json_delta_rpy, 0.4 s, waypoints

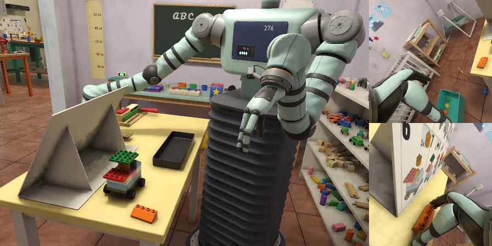R 427 -583 15, 0 0 -100, 92 39 0, 78, tips 12 -6 105, 18 85 106, 3 85 106. L 471 172 260, 0 0 -100, -100 0 0, 81, tips 13 10 103, 18 -89 104, 3 -90 105. Base. Camera 938 341 457, -75 -57 -33, -61 79 5

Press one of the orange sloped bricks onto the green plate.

{"right": {"position": {"x": -0.1, "y": -0.2, "z": -0.9}, "rotation": {"roll": 0.3, "pitch": 0.5, "yaw": 0.0}, "grip": 0.93, "thumb": {"thumb_x": -0.1, "thumb_y": 4.2, "thumb_z": -0.2}, "index": {"index_x": 0.0, "index_y": -3.0, "index_z": 0.0}, "middle": {"middle_x": 0.0, "middle_y": -4.0, "middle_z": 0.0}}, "left": {"position": {"x": 0.0, "y": -0.2, "z": -0.1}}, "base": {"forward": 0.1, "left": 0.0, "turn_left": 0.0}}
